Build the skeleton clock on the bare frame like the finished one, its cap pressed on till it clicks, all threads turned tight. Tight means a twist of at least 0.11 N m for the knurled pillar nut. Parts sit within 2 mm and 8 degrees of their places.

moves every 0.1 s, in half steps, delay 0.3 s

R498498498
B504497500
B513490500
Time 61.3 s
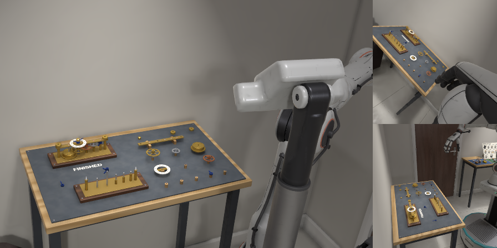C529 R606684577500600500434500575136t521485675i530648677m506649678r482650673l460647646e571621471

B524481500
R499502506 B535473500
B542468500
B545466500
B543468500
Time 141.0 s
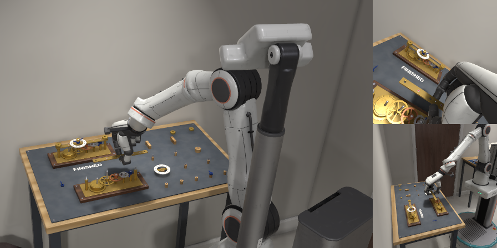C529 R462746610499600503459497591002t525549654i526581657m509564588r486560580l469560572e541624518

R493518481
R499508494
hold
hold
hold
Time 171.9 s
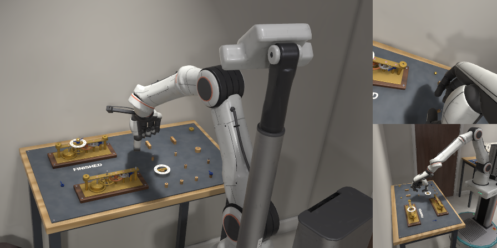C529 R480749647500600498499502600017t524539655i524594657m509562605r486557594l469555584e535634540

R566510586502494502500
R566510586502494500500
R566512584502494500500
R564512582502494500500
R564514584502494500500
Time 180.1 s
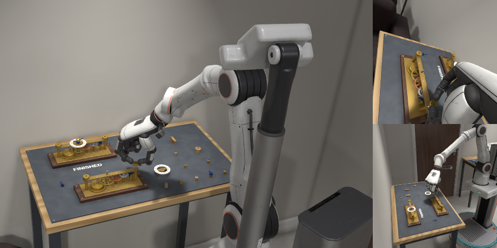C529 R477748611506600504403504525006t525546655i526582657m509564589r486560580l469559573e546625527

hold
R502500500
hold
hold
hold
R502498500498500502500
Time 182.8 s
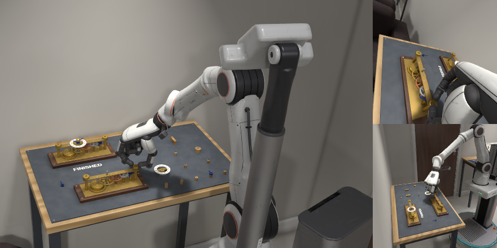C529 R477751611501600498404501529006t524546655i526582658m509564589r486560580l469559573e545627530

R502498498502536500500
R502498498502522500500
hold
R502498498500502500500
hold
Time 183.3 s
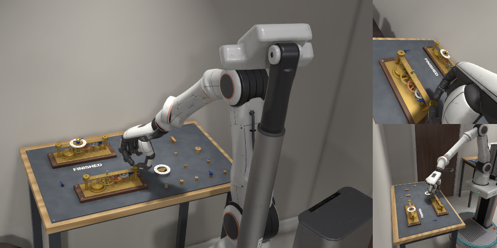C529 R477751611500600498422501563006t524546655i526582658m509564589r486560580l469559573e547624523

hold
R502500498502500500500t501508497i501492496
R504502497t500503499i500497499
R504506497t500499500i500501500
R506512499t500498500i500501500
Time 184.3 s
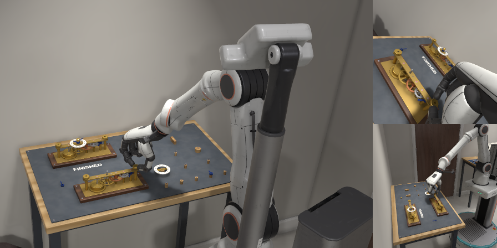C529 R478752611500600499423500564010t524544655i525586658m509564589r486560580l469559573e547624523

R466498539m500499510r500499506l501498507
R463500507i500499500m500500508r500500504l501499506
R478498467m500500503r500500503l501499506
R472494458t502501500m500500503r500500503l500500503
R459496467r500500503l501500502
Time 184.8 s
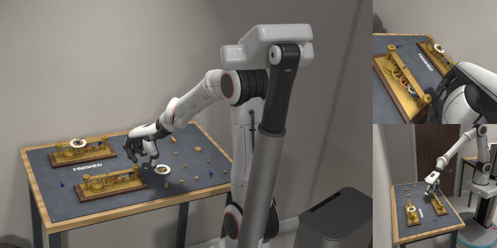C529 R480752616500600498423501564011t524543655i525590656m509561600r486557587l469557578e546625527

R492500465t504505499r500500503
R536500461t502505499r500500503
R541498493t500501500
R526498532500500500500
R531500539t499499500
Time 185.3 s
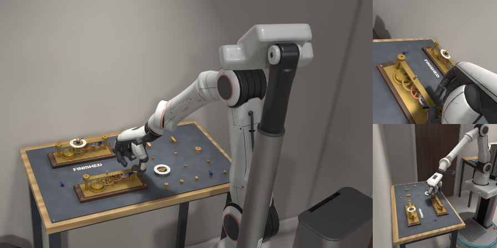C529 R474753608500600499423501564011t525544655i525590657m509561605r486557592l470556584e545624522

R544500531i500497499
R508498533
R464498539i501496498
R461500507i500499500
R478500467
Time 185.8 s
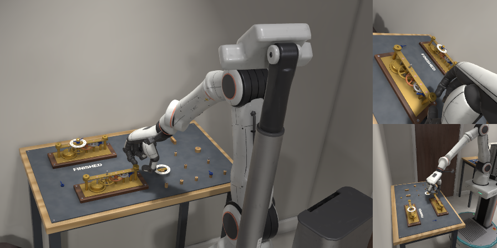C529 R484752613500600499423501564010t525544655i525590657m509561605r486557594l470556585e547624524

R472496458i500501500
R459498465t504502500
R491500463t504505499
R535500459t502505499
R543496490t500501500
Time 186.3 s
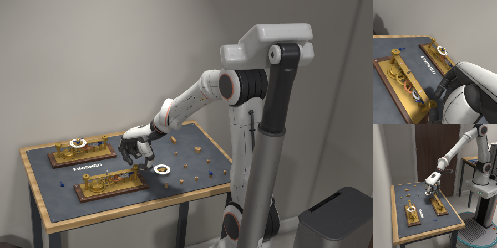C529 R475752611500600499423501564014t523540655i525589656m509561605r486557594l470556585e545624524

R526498530
R530502541t499499500
R548500538
R513500536i499496500
R466500539
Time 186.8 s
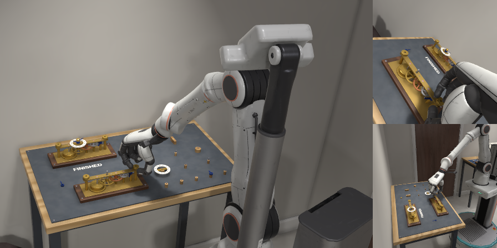C529 R478752607499600499423500564010t525545655i526590656m509561605r486557594l470556585e547623521

R461500507i500499500
R478498465
R472494458
R459498465
R492500465t504505500
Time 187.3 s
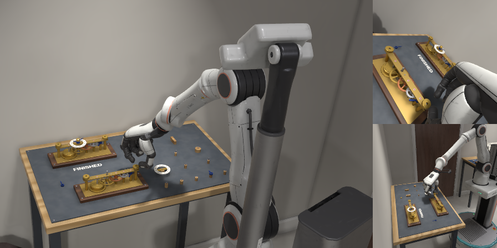C529 R478753616500600498423501564010t523544654i525589657m509561605r486557594l470556585e545625527

R536500461t502505499
R541496491t500501500
R524498530
R532500541
R547500536
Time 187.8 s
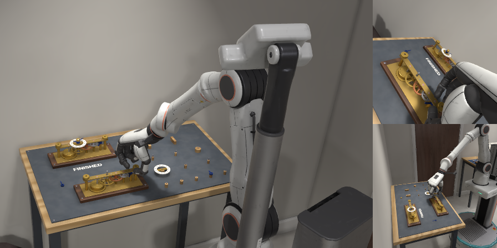C529 R478752605500600500423500564009t525545655i525589657m509561605r486557594l470556585e548623520

R512500534
R466500537i500497499
R461500507i500499500
R476498470
R472496458
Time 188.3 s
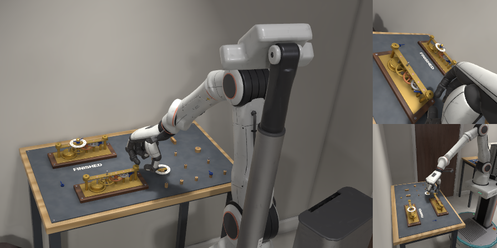C529 R481752615500600499423500564010t525545655i525589657m509561605r486557594l470556585e546625527

R454498470t504502499
R463500488
Rt502505499
Rt500501500
hold
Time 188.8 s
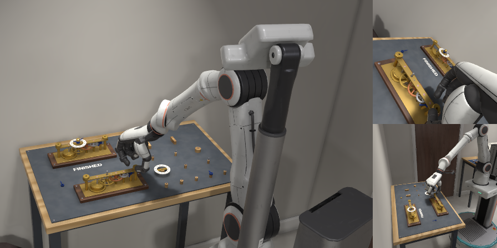C529 R472752610500600499423501564012t525542655i525589657m509561605r486557594l470556585e544625524

R507498495
R530498474
R550498463
R541496493
R524498532
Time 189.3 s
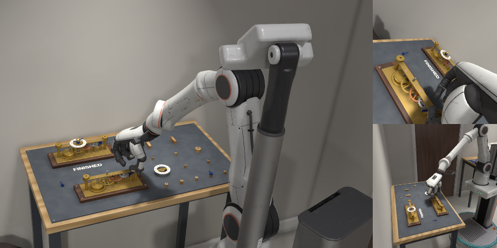C529 R471753610500600499423501564009t525545655i525589657m509561605r486557594l470556585e544625524

R532502543
R547502536
R510500535i500497499
R466500537i500498499
R461500507
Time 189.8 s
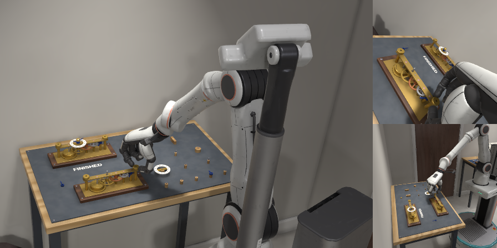C529 R480752611500600499423500564011t525545655i525592657m509561605r486557594l470556585e548624522

R476498468
R472494458t501500500
R459496465
R492500465t504505499
R534500461
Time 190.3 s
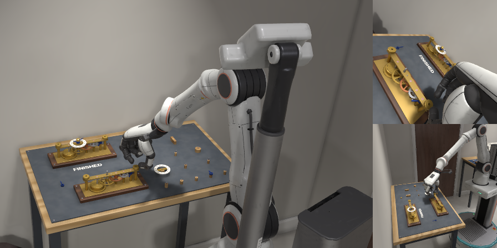C529 R477752613500600499423501564012t521542655i525589656m509561605r486557594l470556585e545624524

R541498491t500501500
R524498530
R532500543
R552500539i499500501
R527502524i500498500
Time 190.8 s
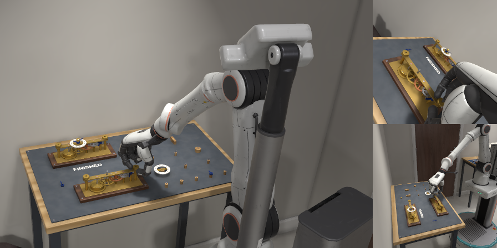C529 R478752606499600499423500564009t525545655i525588656m509561605r486557594l470556585e547623521

R489500518
R469498499
R470498479
R482498477
hold
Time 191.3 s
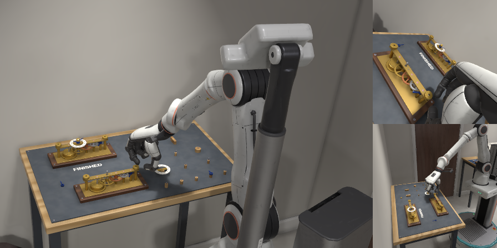C529 R482752615500600499423501564010t525544655i525590657m509561605r486557594l470556585e547624525

hold
hold
Rt500504500i501494500
hold
Rt500504500i501494500
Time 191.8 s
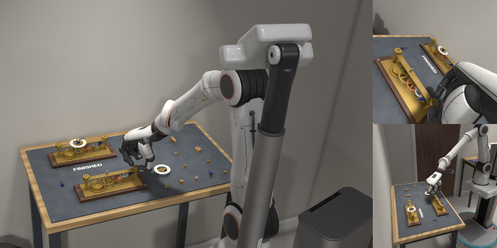C529 R478752611500600499423501564010t525544655i525590657m509561605r486557594l470556585e546624523

Rt500502498i500497498
Rt501509495i502490494m500500497r500500497l500500497
Rt502516491i503484490m500499495r500500496l500500496
R502500498500508500500t502517492i503483491r500500496l501500496
R501500496500520500500t502518492i503482491m500500495r500500496l501501496
R501500496500526500500t502519492m500500495r500500496
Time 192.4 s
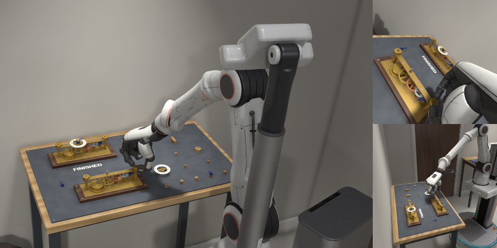C529 R478752611500600499423501564004t524548654i525584656m509561604r486557593l470556584e546624523

R501500496500524500500i504481490r500501496l500501497
R502502498500520500500m500500496r500501496l500501497
R502502498502518500500m500500496r500501496l500501497
R499502496502518498500
R499502496500516498500m500501497r499501497l500501497
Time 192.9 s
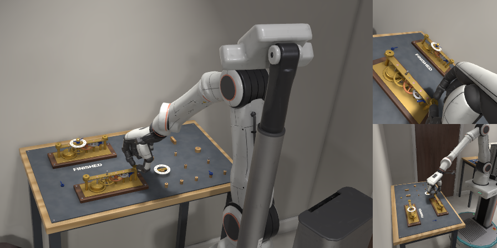C529 R478752611499600499436501577003t524548654i526584657m509561596r486557586l470557577e546623521

R499502496500516500500
R500502498500518500500
R500502498500520500500t506518491m500502498r500502498l500501499
R500502498500522498500
R500502498500524498500
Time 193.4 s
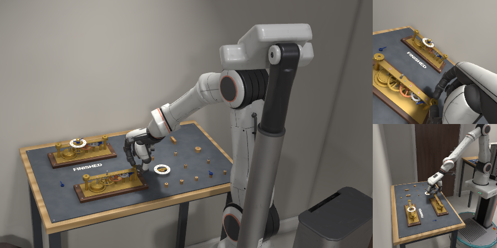C529 R478752611499600499450500586003t522548654i527584657m509562591r486558581l469559573e546623519

R500502498500528500500
R500500498502530500500
R500500498502532498500
R498500498500532498500
R498500498500532500500
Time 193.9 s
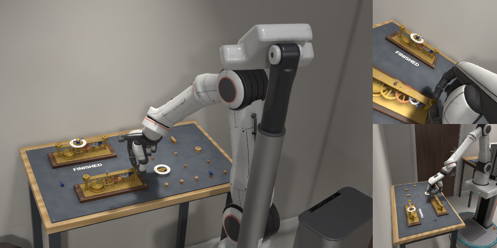C529 R478752611499600499471501596004t523548654i528584657m509564589r486560580l469560572e544623518

R498500498502532500500
R498500498502532500500
R498500498500534500500t507519491r499501499
R498500498500534500500
R498500498500532498500
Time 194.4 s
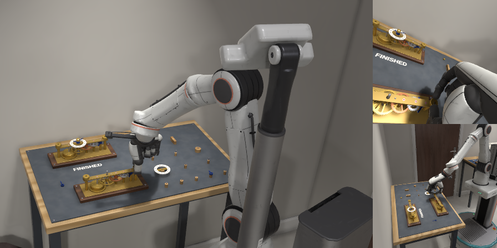C529 R478752610499600500497500600004t522548654i528584657m509564589r486560580l469560572e541624519

R498500498500530498500
R498500500500532500500
R500500500500534500500
R498500500500534500500
R498502500498532498500t509519490
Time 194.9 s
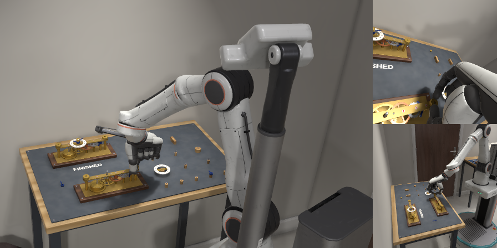C529 R478752610499600500528500596004t522548654i528584657m509564589r485561579l469560572e536626521

R498502500498532498500
R498502500500534500500
R498502500500530500500
R498502500500522500500
R500502500500514500500t511520490i501482490
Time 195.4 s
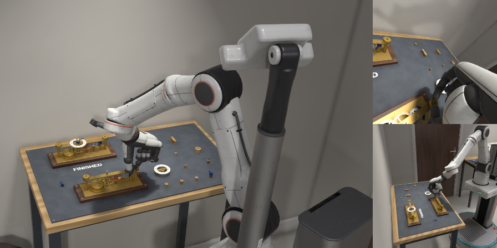C529 R478752610499600500555500583004t521548654i528583657m509564589r485561579l469560572e530629525

R500502500498512498500
R502498500500500500500
Ri503483491
hold
hold
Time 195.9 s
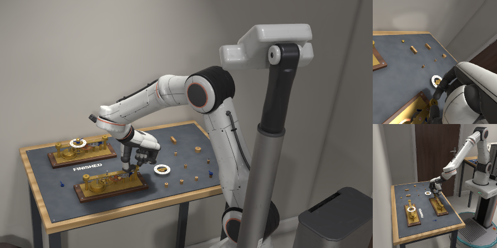C529 R478752610499600500570500572004t522548655i525583656m509564589r485561579l469560572e527631527

hold
Rt508517492i502486493
R498496502t504507497i501494497
R498492502t500499500i500501500
R498484502
R500466500t500498500i500502500
R502456498t500496500i500504500m500500502r500499501l500499501
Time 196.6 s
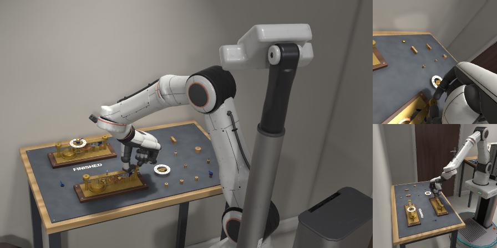C529 R479752610499600501568500573005t523548655i525583657m509564589r485561579l469560572e527631526

R502468498t500495500i499506500m500499508r500499505l501497504
Rt501497500m500499508r500498505l502496506
Rm500500509r500498509l501499506
R504500499m499499508l500499504
Rm499499507r500500505
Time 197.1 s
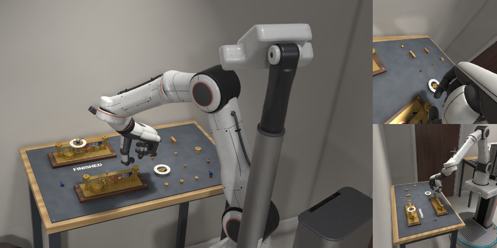C529 R478745610499600501568500573011t523543655i525589656m509563594r486559582l469558575e529629524

Rm500500503r500500503l500500502
Rm500500502r500500503l501500502
Rr500500503l501500502
Rr500500502l501500502
R504498499l501500502
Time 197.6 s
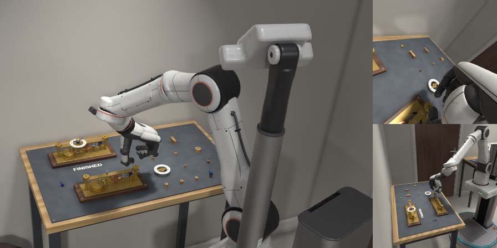C529 R478745610499600501568500573012t524543655i524591657m509562604r486558592l469556581e529629524

hold
Rl501499501
Rt500499502i499502503
Rt501491510i498513514l500500501
Rt500472521i496534521
Rt501454519i496547515
Rt498458510i500539504
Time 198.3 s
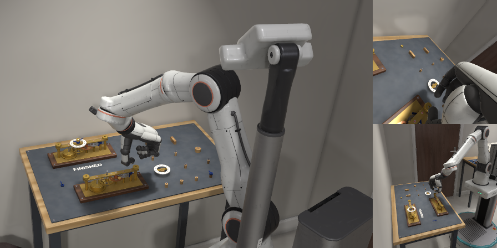C529 R478745610499600501568500573013t524543655i524592657m509561605r486557594l470555584e529629524

Rt497470499
Ri502508498
hold
hold
Rt500499500
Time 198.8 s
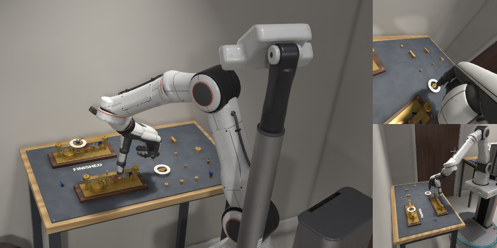C529 R478745610499600501568500573095t522488676i521646677m509562605r486557594l470556585e529629524

R502494500t500510502i500489502
R502484500t500516502i500483502
R507476503500496500500t500516501i500483501
R516474511500486500500t500511500i500487500
R528482519500478500500t500510500i500488500
R535496526500470500500t500512500i500487500
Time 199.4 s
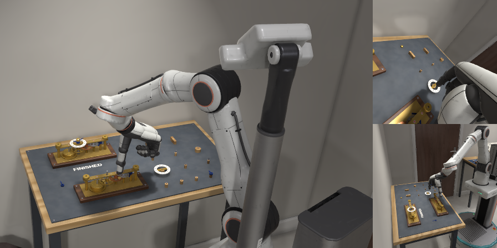C529 R478744610499600501568500573085t522494677i522638678m509562605r486557594l470556585e530629524

R538510532500466500500t500511500i500489500
R540518531500464500500t500510500i500495500
R538520530500464500500t499500500i500497500
R538522530502466500500t500509499i500487499m500500498r500500498l501500498
R536524528502466502500t500501500i500499500m500500501r500499500l501500500
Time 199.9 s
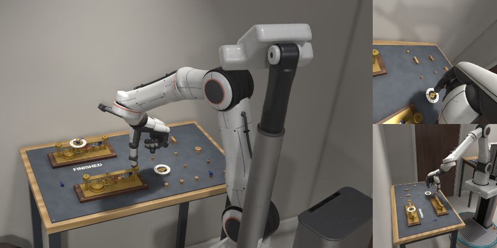C529 R485741616499600500550501587055t522513677i522616678m509562605r486557594l470556585e537625521

R535526526502464502500t500502500i499500500m500500501
R535530526502464500500t500499500i500506500r500500501l500500501
R533534525502464500500i500502500
R526534522502468502500
R521534515502476502500
